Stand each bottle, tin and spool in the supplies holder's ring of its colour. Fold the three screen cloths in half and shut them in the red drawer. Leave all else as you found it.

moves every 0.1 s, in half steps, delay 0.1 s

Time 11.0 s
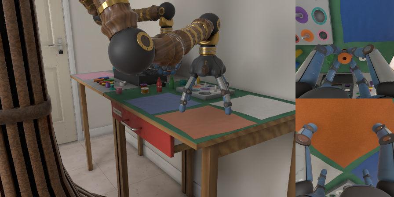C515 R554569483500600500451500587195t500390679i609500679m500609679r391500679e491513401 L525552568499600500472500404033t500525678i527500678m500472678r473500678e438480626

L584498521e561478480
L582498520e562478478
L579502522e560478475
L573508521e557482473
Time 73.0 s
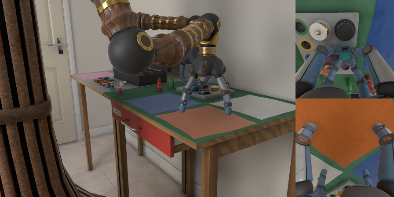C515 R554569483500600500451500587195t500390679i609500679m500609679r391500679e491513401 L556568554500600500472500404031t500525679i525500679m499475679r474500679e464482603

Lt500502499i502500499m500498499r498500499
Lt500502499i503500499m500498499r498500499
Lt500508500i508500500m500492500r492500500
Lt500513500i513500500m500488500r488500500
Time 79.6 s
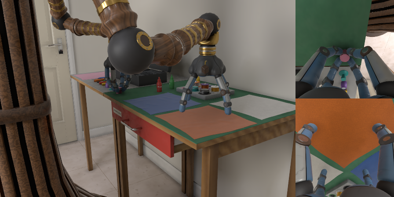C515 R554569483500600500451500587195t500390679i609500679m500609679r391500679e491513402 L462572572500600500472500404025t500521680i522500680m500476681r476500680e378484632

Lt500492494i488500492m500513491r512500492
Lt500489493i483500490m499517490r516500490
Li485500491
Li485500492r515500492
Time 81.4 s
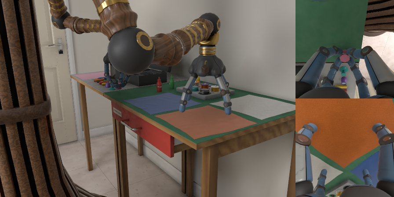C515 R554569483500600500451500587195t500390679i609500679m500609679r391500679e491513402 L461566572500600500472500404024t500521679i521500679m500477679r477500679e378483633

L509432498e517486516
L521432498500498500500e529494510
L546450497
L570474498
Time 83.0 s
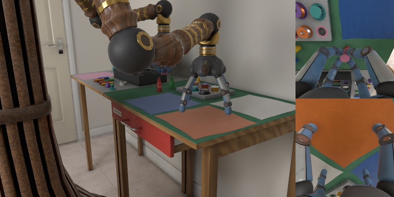C515 R554569483500600500451500587195t500390679i609500679m500609679r391500679e491512401 L522549569499600500473500404024t500521679i521500679m500477679r477500679e433484625

L584498498e569480479
L582502500e568480477
L573514500e558486473
L561528500e546492473
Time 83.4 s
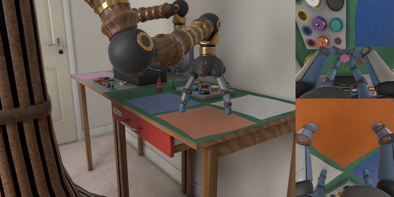C515 R554569483500600500451500587195t500390679i609500679m500609679r391500679e491513401 L541550568499600500473500404024t500521679i521500679m500477679r477500679e448480620

L536546501499500496500e523504476
L512556502e504516482
L497552504i485499492r515501492
L493542503
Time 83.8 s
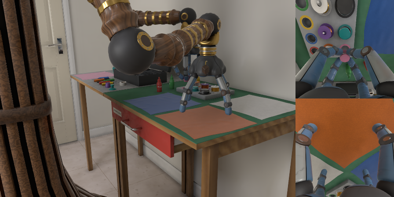C515 R554569483500600500451500587195t500390679i609500679m500609679r391500679e491513401 L548560567499600499473499404024t500521679i521500679m500477679r477500679e455480614

L497528504
L498518502
hold
hold
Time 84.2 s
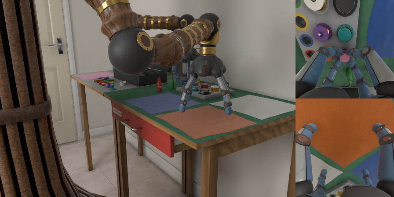C515 R554569483500600500451500587195t500390679i609500679m500609679r391500679e491513401 L548566568500600499473499404024t500521679i521500679m500477679r477500679e453483612

L498498502
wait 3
L496498501
hold
hold
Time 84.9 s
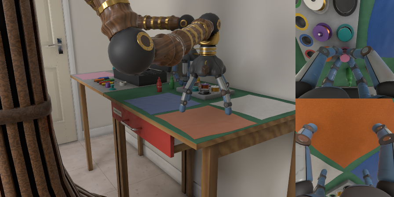C515 R554569483500600500451500587195t500390679i609500679m500609679r391500679e491513401 L548566568501600499473500404024t500521679i521500679m500477679r477500679e453483613

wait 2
L498500502
L498502502
L496504501
L496504499
L498506500502500500500
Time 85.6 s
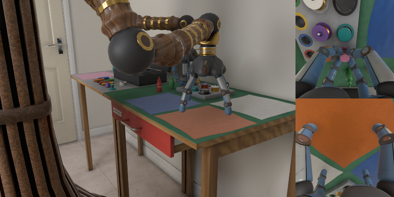C515 R554569483500600500451500587195t500390679i609500679m500609679r391500679e491513401 L547567568501600499473499404024t500521679i521500679m500477679r477500679e453484612

L498506500
L498506502
L498504502
L496504501
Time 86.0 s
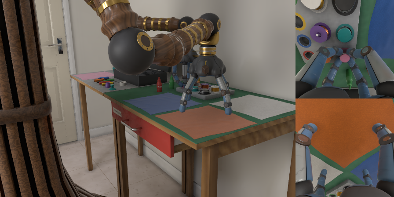C515 R554569483500600500451500587195t500390679i609500679m500609679r391500679e491513401 L547568568500600500473500404024t500521679i521500679m500477679r477500679e453484612

L496504499
L498502500
L498502500
Lt500490495i485500492m500515492
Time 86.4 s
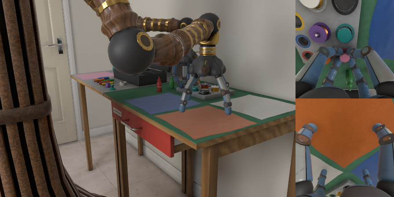C515 R554569483500600500451500587195t500390679i609500679m500609679r391500679e491513401 L547569568500600500473500404024t500521679i521500679m500477679r477500679e453484611

L498498500
hold
hold
hold
hold
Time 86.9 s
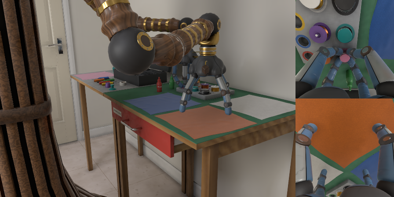C515 R554569483500600500451500587195t500390679i609500679m500609679r391500679e491513401 L548569568500600500473500404024t500521679i521500679m500477679r477500679e453484611

hold
Lt500494497i490500495m500510495r510500495
Lt500498499i498500499m500502499r502500499
Lt500501500i501500500m500499500r499500500
Lt500501500i501500500m500499500r499500500
Lt500502500i502500500m500498500r498500500
Lt500502500i502500500m500498500r498500500
Lt500507500i507500500m500493500r493500500
Lt500514500i511500500m500488500r489500500
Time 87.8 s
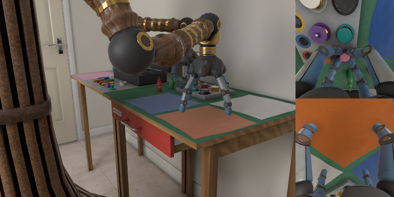C515 R554569483500600500451500587195t500390679i609500679m500609679r391500679e491513401 L548569568500600500473500404030t500524679i524500679m500475679r475500679e453484611

Lt500513500i510500500m500491500r491500500
Lr495500500
Lt500502500
Lt500498500
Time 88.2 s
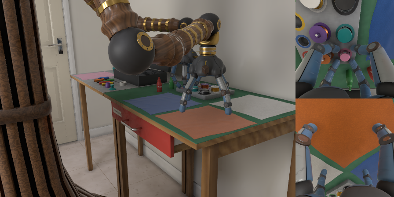C515 R554569483500600500451500587195t500390679i609500679m500609679r391500679e491513401 L548569568500600500473500404054t500538679i535500679m500465679r465500679e453484611

hold
Lt500498500
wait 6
L496486501
L496468501
L498446502
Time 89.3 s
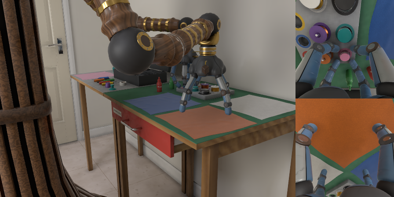C515 R554569483500600500451500587195t500390679i609500679m500609679r391500679e491513401 L547569568500600500473500404051t500535679i535500679m500464679r465500679e453484612

L495432507e506476520
L479434524500500502500e490476531
L461450543e470484537
L449472559e451494539
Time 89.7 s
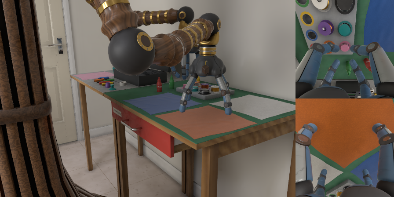C515 R554569483500600500451500587195t500390679i609500679m500609679r391500679e491513401 L547557569501600500473501404051t500535679i535500679m500464679r465500679e452480617

L444492564e442502535
L445514562e442508527
L452532556e448512516
L469552534e467516502
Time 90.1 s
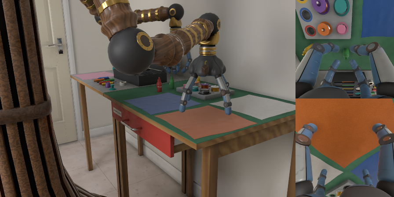C515 R554569483500600500451500587195t500390679i609500679m500609679r391500679e491513401 L536552582500600500473500404051t500535679i535500679m500464679r465500679e439481625

L485566515
L495556503
L498536500
L498516500
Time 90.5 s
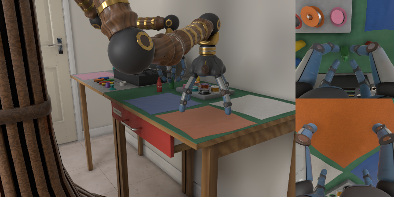C515 R554569483500600500451500587195t500390679i609500679m500609679r391500679e491513401 L531566589499600500473499404051t500535679i535500679m500464679r465500679e433485624

hold
hold
hold
L498498498500502500500t500497500i497500500m500503500r503500500
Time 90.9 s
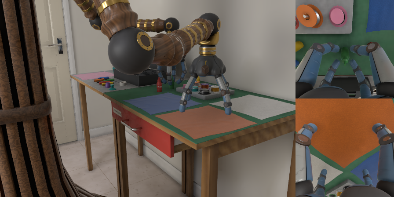C515 R554569483500600500451500587195t500390679i609500679m500609679r391500679e491513401 L531568589499600500473500404051t500535679i535500679m500464679r465500679e433486623

Lt500491500i491500500m500509500r509500500
Lt500488500i487500500m500513500r512500500
Lt500488500i487500500m500513500r513500500
Lt500487499i487500499m500513499r513500499
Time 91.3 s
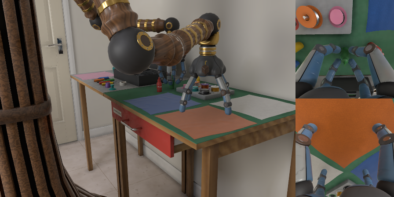C515 R554569483500600500451500587195t500390679i609500679m500609679r391500679e491513401 L531568589499600500472500404036t500527679i528500680m500472680r472500679e433486623

Lt500495500i496500499m500505499r505500499
Lt500496497i493500496m500507496r506500496
L498500502t500493495i487500492m500513492r512500493
Lt500491494i485500491m500516491r514500492
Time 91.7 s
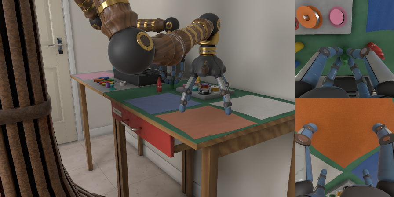C515 R554569483500600500451500587195t500390679i609500679m500609679r391500679e491513401 L531568589499600500472500404022t500520680i521500680m500479680r479500679e433486623

Lm500514492
hold
Li487500493
hold
